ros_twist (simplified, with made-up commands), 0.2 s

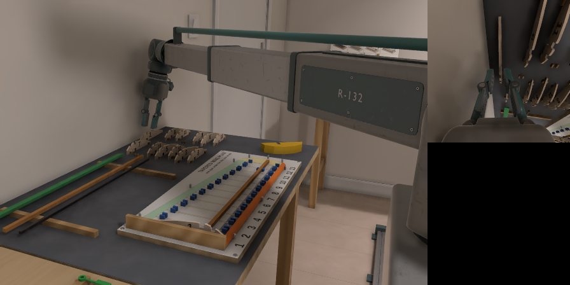R 867 -650 54, 13 15 -98, -99 -5 -14, 20. Camera 171 502 397, 36 -89 -29, -92 -39 2

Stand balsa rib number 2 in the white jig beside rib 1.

twist: {linear: {x: -0.001, y: 0.000, z: -0.066}, angular: {x: 0.00, y: 0.00, z: 0.00}}
gripper: {position: 0.020}
